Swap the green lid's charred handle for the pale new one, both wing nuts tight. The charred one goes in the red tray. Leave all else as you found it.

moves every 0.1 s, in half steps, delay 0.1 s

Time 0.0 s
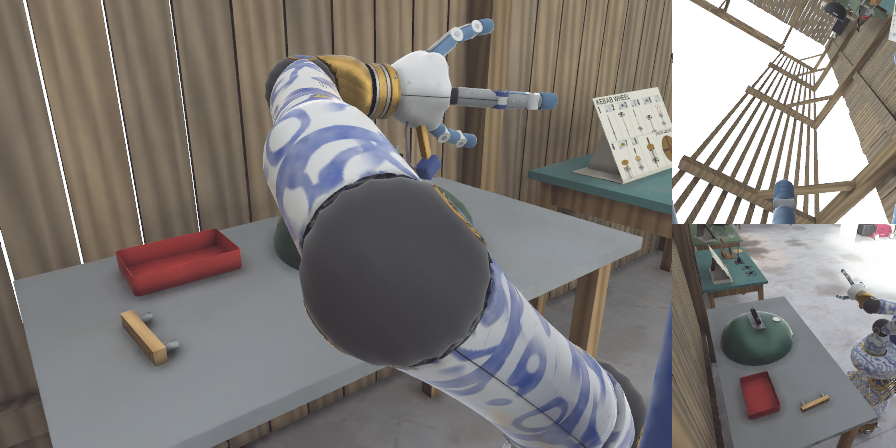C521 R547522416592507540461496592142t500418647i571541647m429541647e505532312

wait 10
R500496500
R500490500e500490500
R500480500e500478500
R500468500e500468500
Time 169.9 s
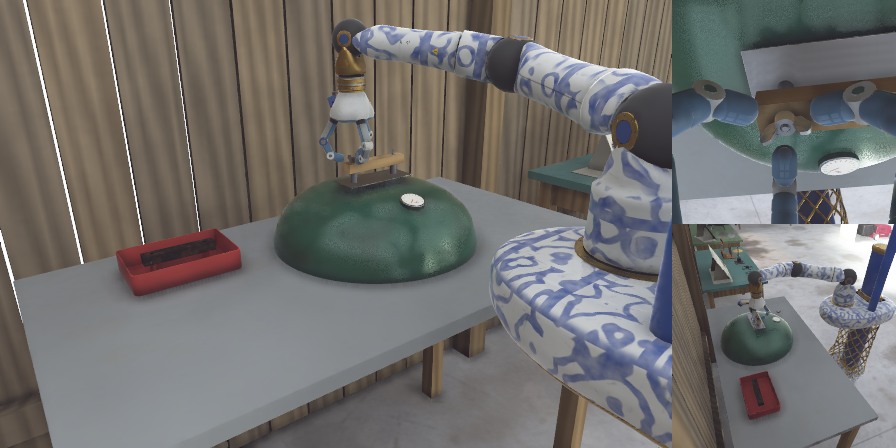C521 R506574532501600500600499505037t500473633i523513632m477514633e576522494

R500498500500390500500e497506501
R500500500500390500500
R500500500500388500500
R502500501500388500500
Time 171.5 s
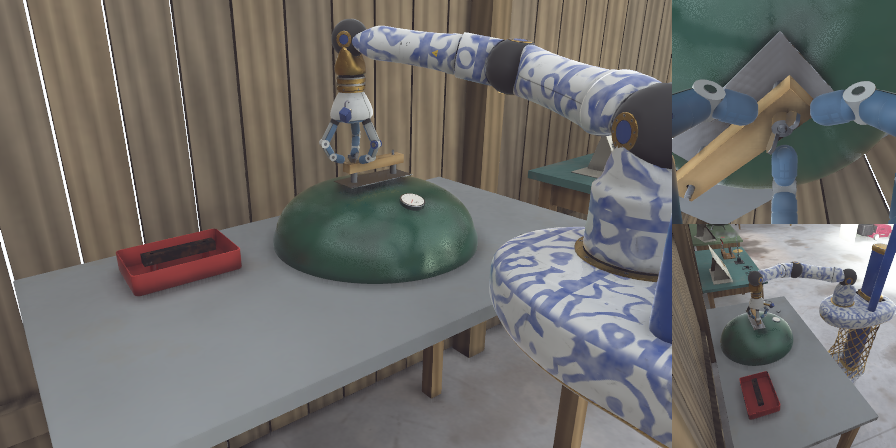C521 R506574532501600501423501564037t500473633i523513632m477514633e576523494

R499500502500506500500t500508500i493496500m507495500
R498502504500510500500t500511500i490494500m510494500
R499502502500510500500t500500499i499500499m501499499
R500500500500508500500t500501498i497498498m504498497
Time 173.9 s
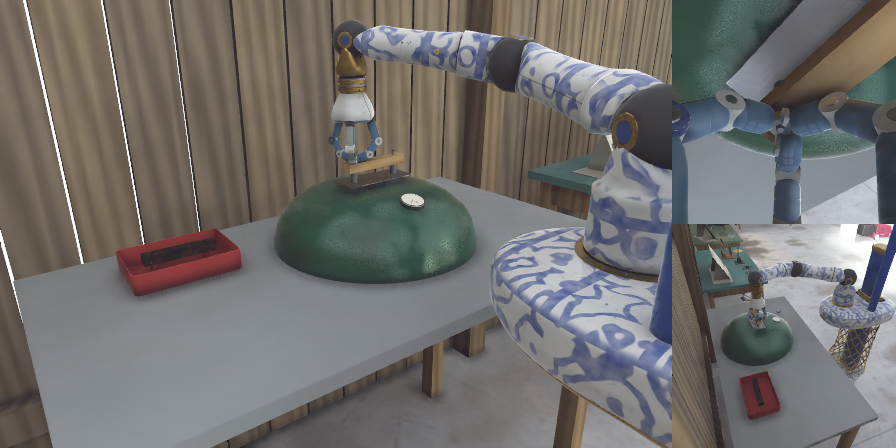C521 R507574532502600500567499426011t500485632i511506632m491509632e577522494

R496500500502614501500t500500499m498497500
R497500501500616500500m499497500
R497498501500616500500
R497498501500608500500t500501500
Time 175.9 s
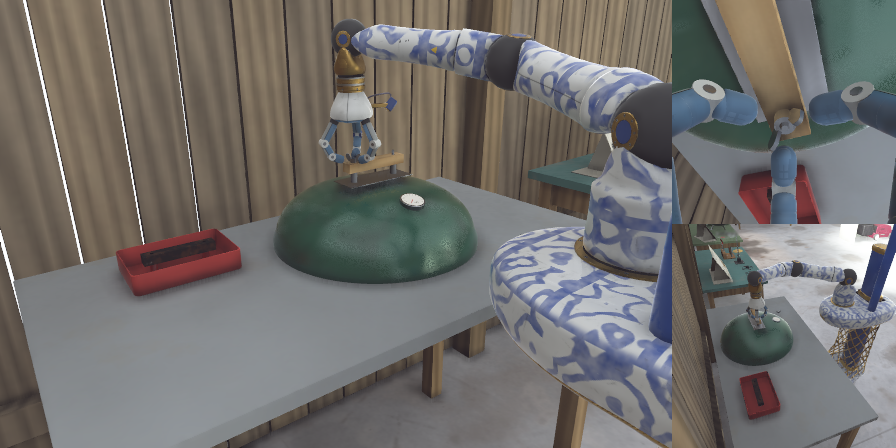C521 R506574532502600500488500401037t500473633i523513633m477513633e576521493

R500500500500392500500
R500500500500434500500
R503498499500478500500
R501498498500496500500
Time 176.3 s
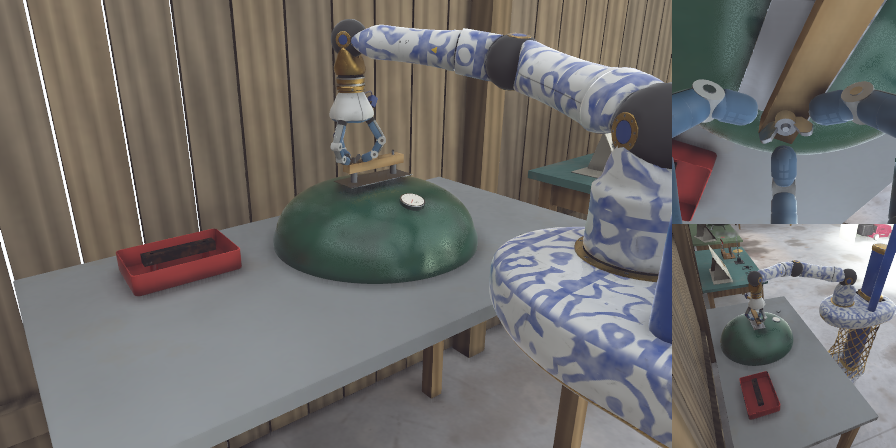C521 R506574532502600500548499412037t500473633i523513633m477513633e576521493

R500500500
hold
Rt500503500i497498500m503499500
R502500501500502500500t500509500i492496500m508496500
R504502502500504500500t500512500i489494500m511494500
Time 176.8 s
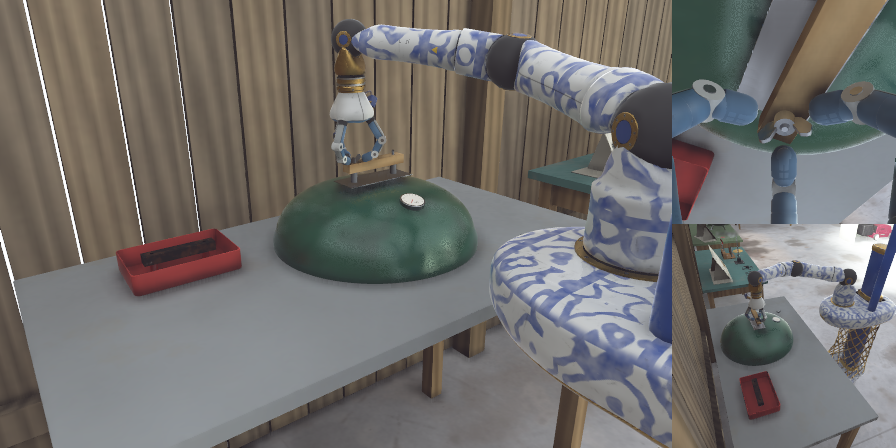C521 R506574532502600500548499412036t500474633i522513633m477513633e576521493

R504502502500506500500t500511500i489494500m511494500
R502500501500508500500t500508500i500500499m505497500
R500500500500506500500t500502500m501499500
R500500500500506500500i500501498m502499498
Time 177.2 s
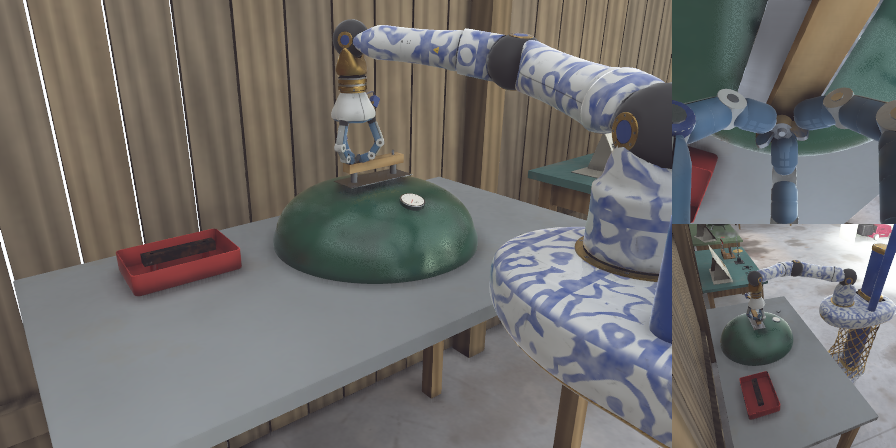C521 R507574532502600500544500410014t500487633i515508634m487508634e577521493

R500500500500508500500t500503496i487493493m510494493
R500500500500510500500t500509493i480490488m516491488
R500500500500520500500t500506495i486493492m511493492e499510502
R500498500500534500500t500506496i490498495m513492490
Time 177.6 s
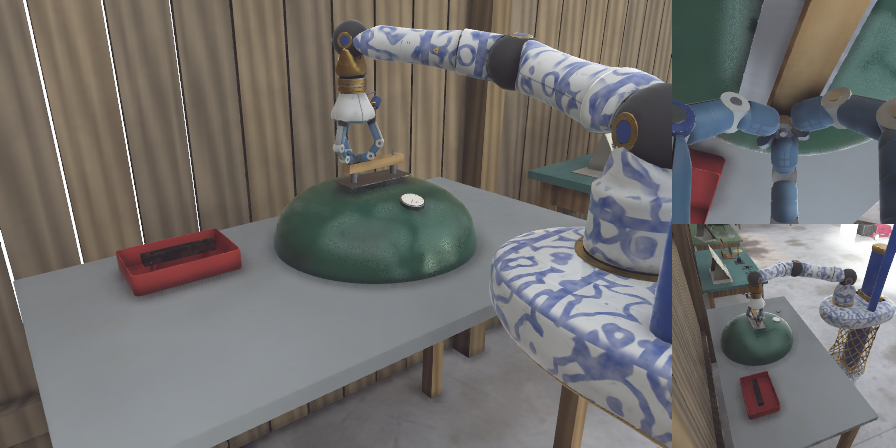C521 R507575532502600500540500408011t500488632i514506632m488507633e577521493

R500498500500554500500i489499494m514491489
R501498498502570501500m514490489
R501498498502576501500t500507495
R500498500500578500500i487499493m514489488
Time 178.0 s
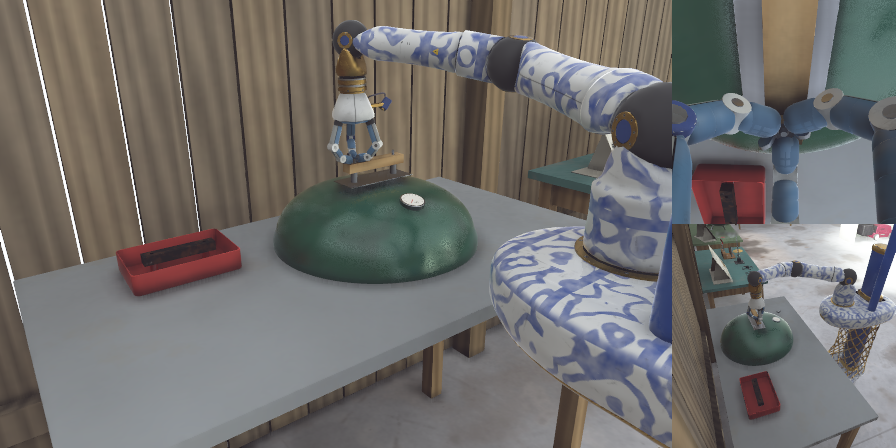C521 R507575532501600501502500400008t500489631i511502631m489508632e577522494

R500498500500578500500t500506495i488500494m513489488
R500498500500578500500t500505496i489501495m511489490
R500498500500576500500i488501495m511489489e500504500
R500498500500578500500t500506496i487501494m512488488
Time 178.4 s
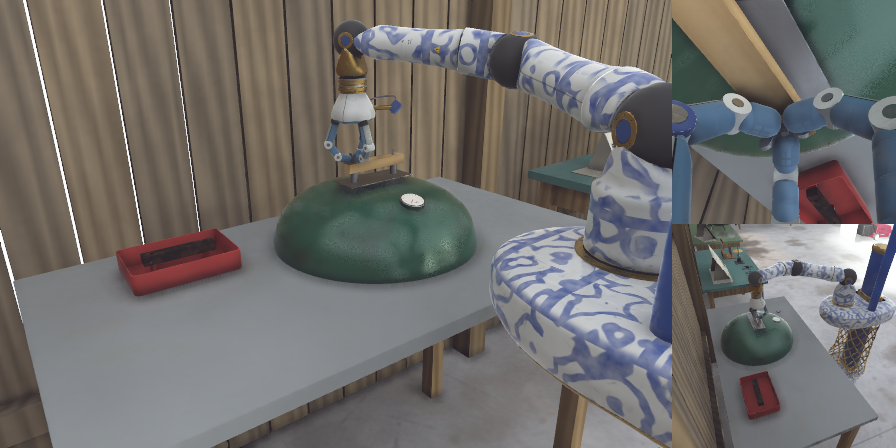C521 R507575532501600500446501416008t500489631i511502631m489508633e577520493

R500500500500578500500i486502493m513487487
R500500500500578500500m511487488
R500498500500578500500t500505496i486504494m510487489
R500498500500572500500i487506495m510486489
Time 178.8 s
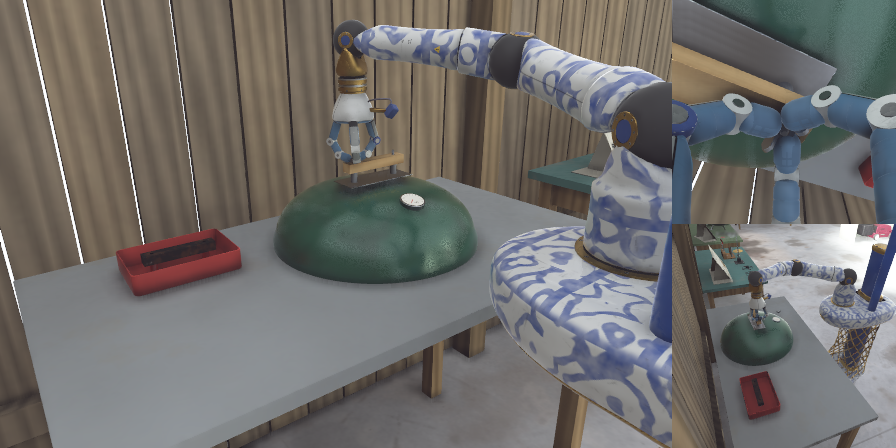C521 R507575532501600500409501459008t500489631i512500631m489509632e578520494

R499498502500546500500t500504497i487508495m509485489
Ri487509496
Rt500503498i487510496m508484489
hold
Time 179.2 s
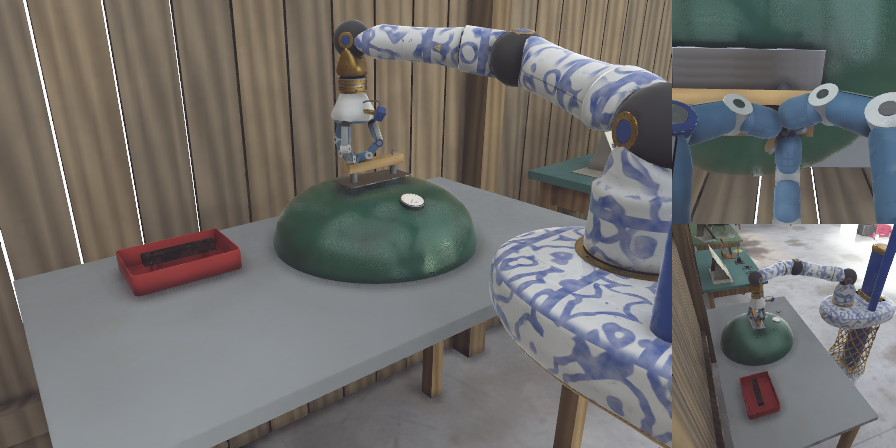C521 R507575532501600501400501492008t500490630i512498631m489509633e578519493

Rt500502499i491505497m509491492
R499498502499500497500t500501499i497502499m503496497
R499498502499498497500t500499500i501500500m500501500
R500498500500494500500i501501500m499501500
R500494500500494500500t500498500i501502500m497501500
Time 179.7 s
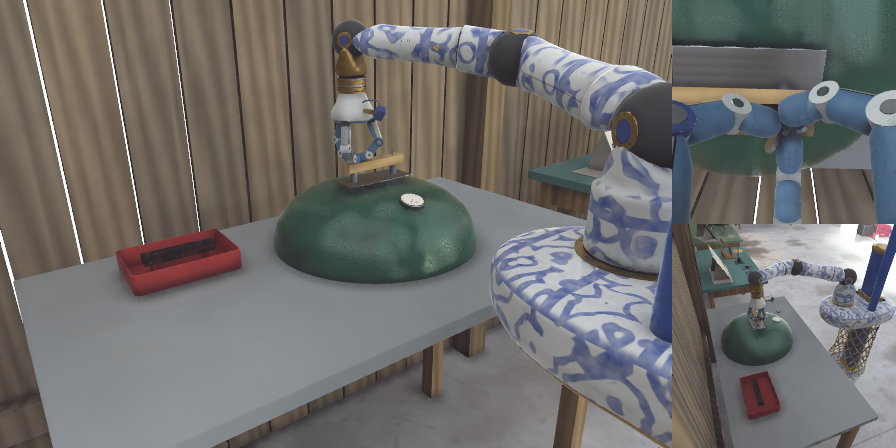C521 R507574532502600501400502491010t500489631i514497631m490510633e577519493

R500472500500500500500t500497500i501503500
R504450500500506500500t500494500i505506500m494502500
R532450498500512500500t500488502i510512501m490503500
R564460496500514500500t500484502i512514501m486505500e565484509
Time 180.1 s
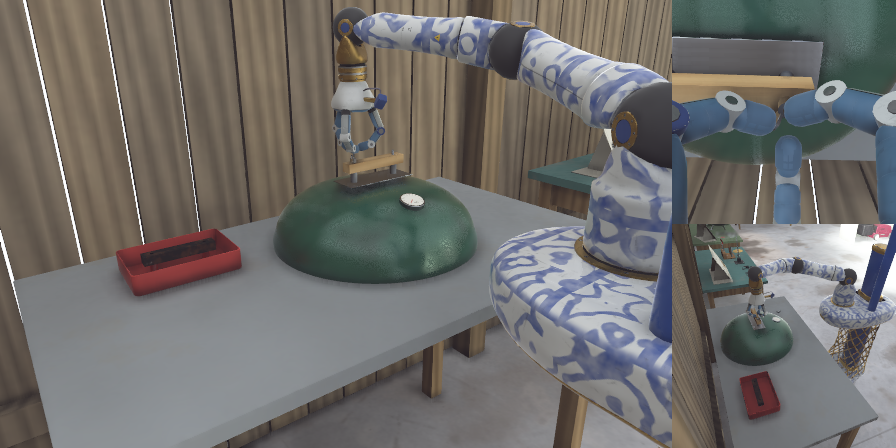C521 R508567532501600501400501492018t500484631i517502631m485512633e577516493

R595478497500504500500t500487502i509512501
R613494497498490499500t500492501e614482504
R620500496498472499500t500497500e619476493
R620502496498458499500m499500500e613488488
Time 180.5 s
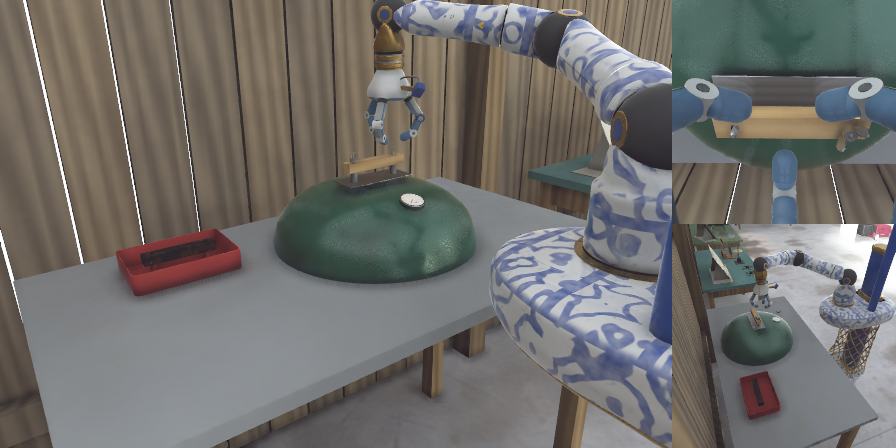C521 R529563531501600502400501491046t500469633i527515632m473516633e597512494

R620504496496450498500e608502484
R620508496496450498500e604510479
R616516494498450499500e599516475
R610524493499448497500e592522471
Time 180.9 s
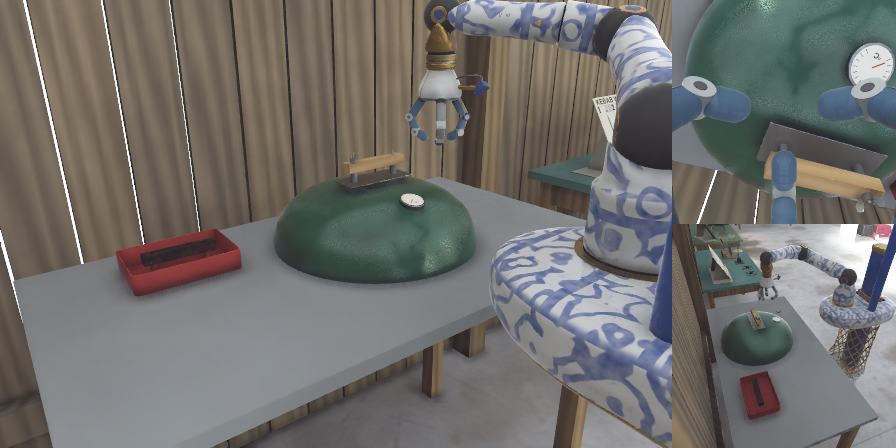C521 R554565531501600501410501457047t500469633i528515632m473516633e621511490

R602538492499448497500e584530470
R594550490498448499500e578536467
R589562490498448499500e572542466
R583572489499448497500e563544466
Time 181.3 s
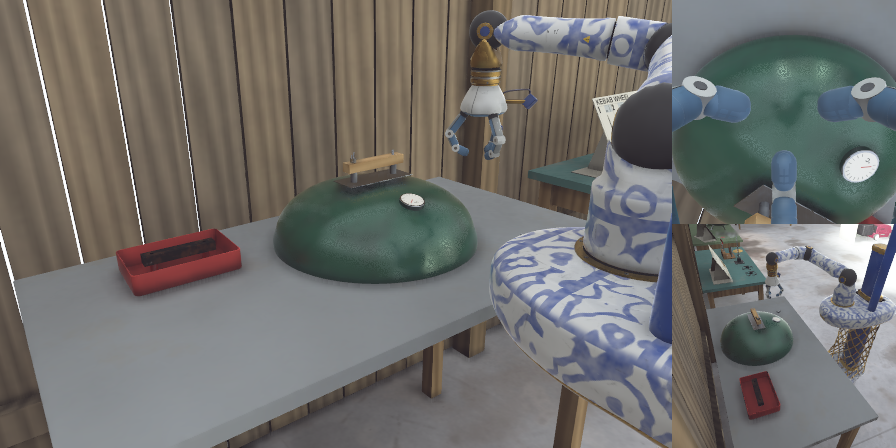C521 R576574529501600501434501425047t500469633i528515632m473516633e641518483

R577584488499448497500e560550463
R573590487498446499500e553556464
R566590488498444499500e547550463
R554590489501444498500e535546468
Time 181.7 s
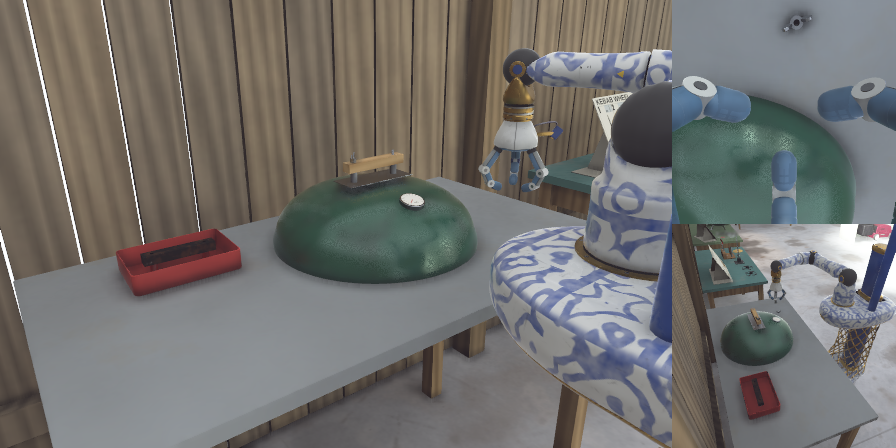C521 R593593526501600500469500405047t500469633i528515632m473516633e654529476

R535584492501452498500
R520572496500460500500
R509554500500476500500
R503538499501490498500e502526496
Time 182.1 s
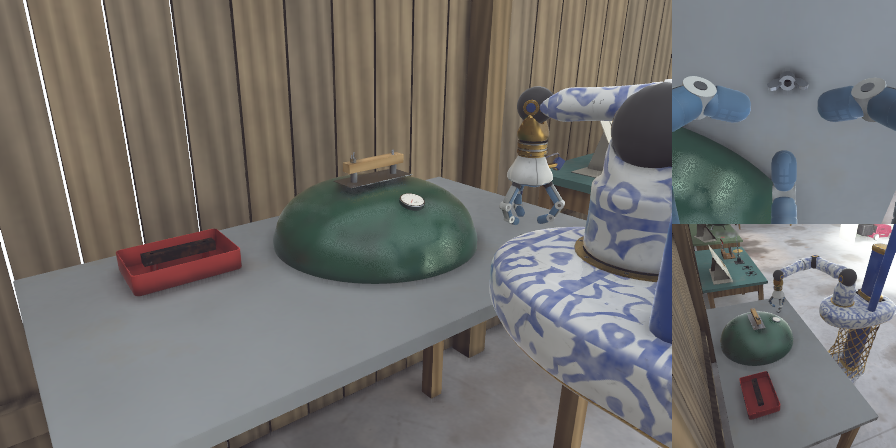C521 R600610524501600500503500400047t500469633i528515632m473516633e659538471

R500520500e501516498
hold
hold
hold
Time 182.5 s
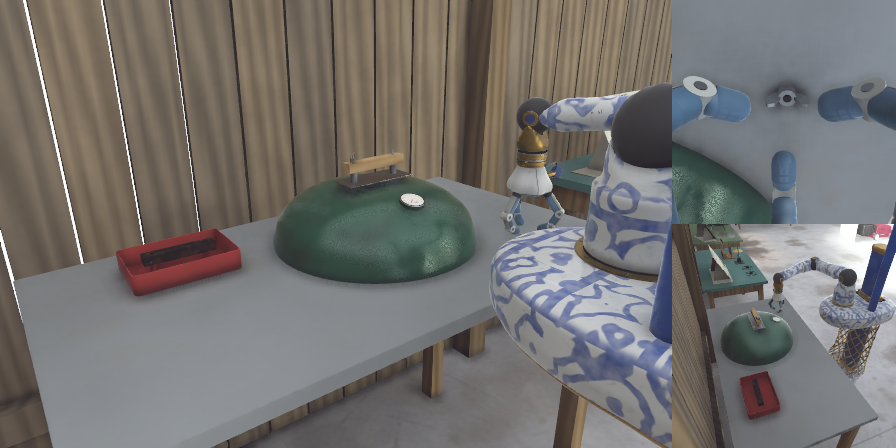C521 R600614525502600500506500400047t500469633i528515632m473516633e659541471

R503516499t500502500i497499500m503498500
R507532499t500507500i493496500m507496500
R507534499t500511500i490494500m511494500
R503528499t500511500i490494500m511494500
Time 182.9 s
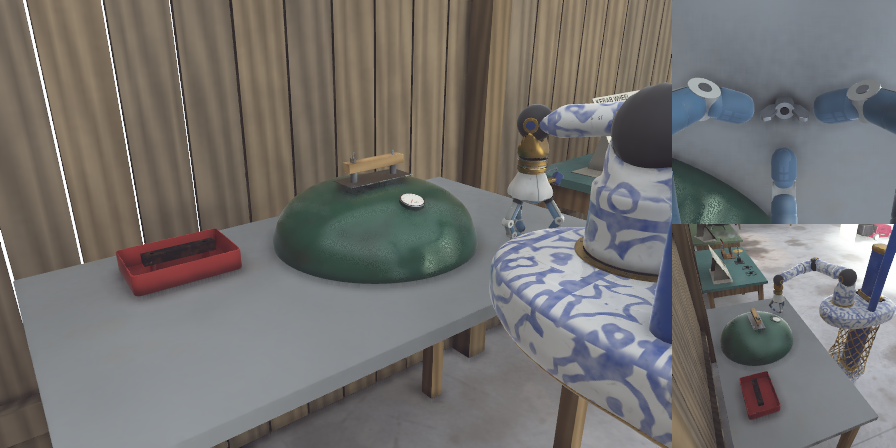C521 R601618524502600500505500400038t500473633i524513633m477514633e659543470

R500522500t500511500i489494500m511494500
R500516500t500509500i495498500m505497500
Rt500503500i495498500m504497500
Rt500502500m500499500
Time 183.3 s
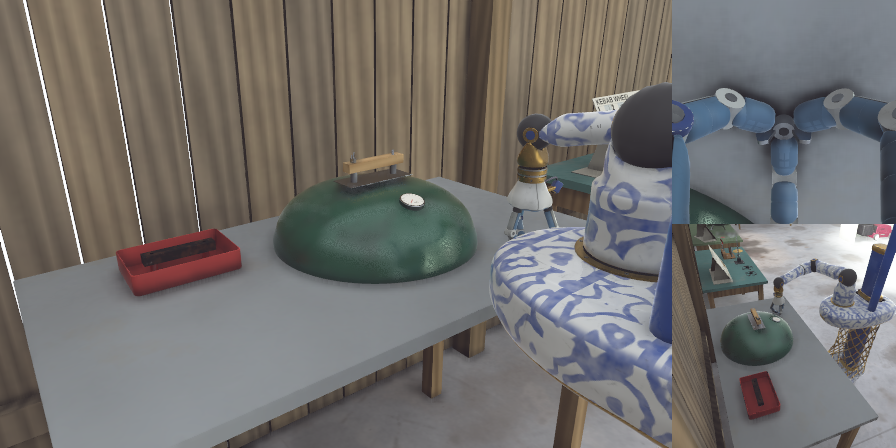C521 R601622524502600500505500400014t500486633i514508633m487508633e659545470

Rt500498499i497499498m502499498
Rt500501498i496498497m505497497
Ri496498497m506497497
Rt500502498i495497497
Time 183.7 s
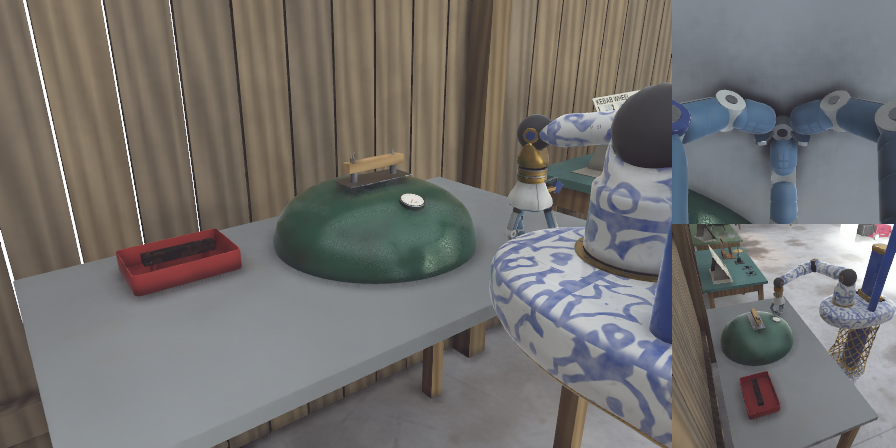C521 R601622524502600500505500400012t500485631i512506631m488507631e659545470

Rt500502499
hold
hold
R500474500e504494497
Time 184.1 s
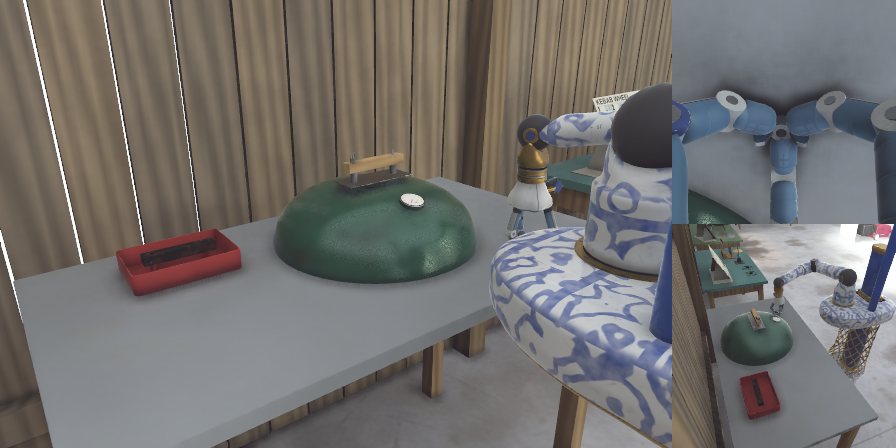C521 R601622524502600500505500400010t500486631i510505631m488506631e659545470

R497444501500496500500i497500499
R488416501500486500500m505497497
R476398504499470502500e491446514
R461394508497448501500
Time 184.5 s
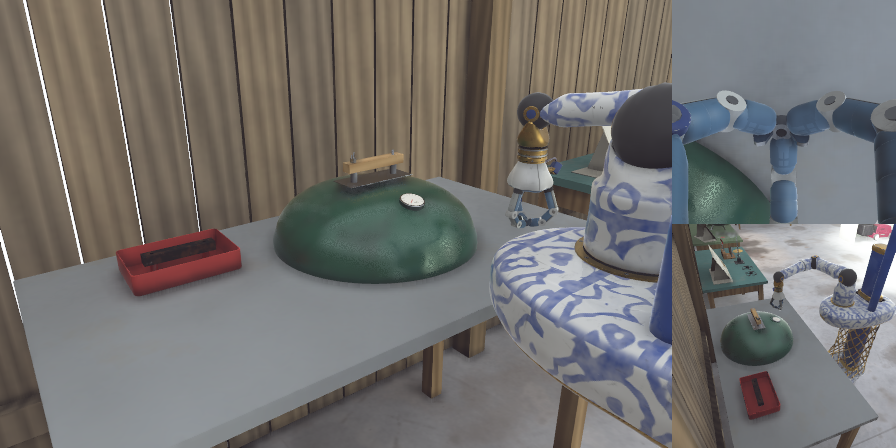C521 R600608525502600501513501401010t500486631i511505631m488506632e660539470

R446396510498430499500e467450531
R434400512498420499500e455456538
R427406513498416499500e443460544
R421414517498414499500
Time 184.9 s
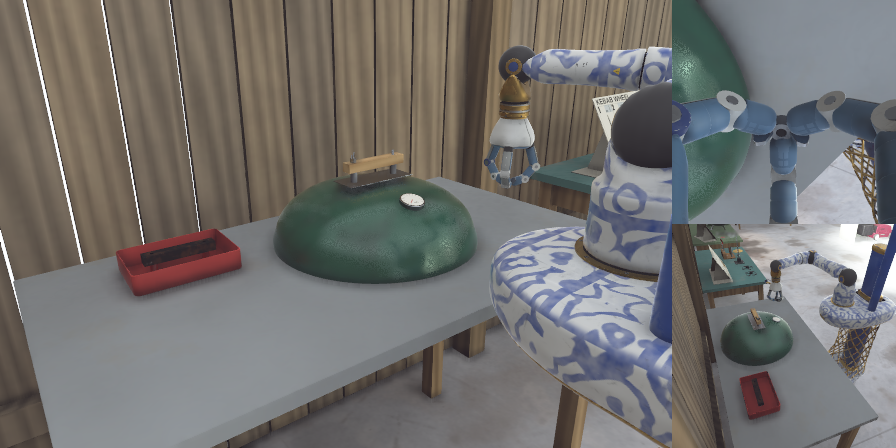C521 R587586527502600501562499421010t500486631i511505631m488506632e653528477

R416422521498414499500
R412436526499414502500
R408448529499414502500e415466537
R402462532500414500500e406470534
